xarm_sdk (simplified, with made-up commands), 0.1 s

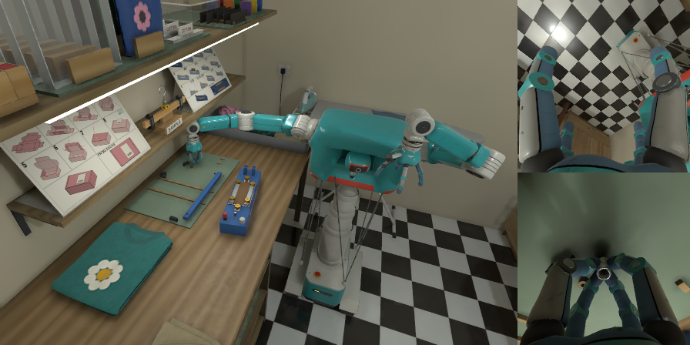R 147 -820 849, -1 0 -100, 10 100 0, 7, tips 0 -14 122, 14 0 123, 0 7 121, -6 0 121. L 399 131 1164, 1 0 -100, 0 -100 0, 126, tips 0 73 123, 73 0 123, 0 -73 123, -73 0 123. Base. Camera 1359 -83 1773, -78 -24 -58, -32 95 4
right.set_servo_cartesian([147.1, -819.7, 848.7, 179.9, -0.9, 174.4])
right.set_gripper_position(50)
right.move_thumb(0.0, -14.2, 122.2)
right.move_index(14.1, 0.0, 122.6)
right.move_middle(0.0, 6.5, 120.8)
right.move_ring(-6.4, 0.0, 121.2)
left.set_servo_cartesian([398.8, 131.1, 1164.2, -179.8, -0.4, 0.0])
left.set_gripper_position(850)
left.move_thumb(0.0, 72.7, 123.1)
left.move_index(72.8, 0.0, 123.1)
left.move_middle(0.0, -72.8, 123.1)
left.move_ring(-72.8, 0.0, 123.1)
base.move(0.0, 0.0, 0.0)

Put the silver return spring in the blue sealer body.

right.set_servo_cartesian([145.8, -819.9, 854.4, 183.1, -0.6, 174.4])
right.set_gripper_position(0)
right.move_thumb(0.0, 5.8, 109.4)
right.move_index(-15.9, -1.0, 100.6)
right.move_middle(0.5, -16.0, 103.3)
right.move_ring(16.5, -1.0, 103.2)
left.set_servo_cartesian([398.6, 131.0, 1164.3, -179.8, -0.5, 0.0])
base.move(-0.2, 0.0, 0.0)
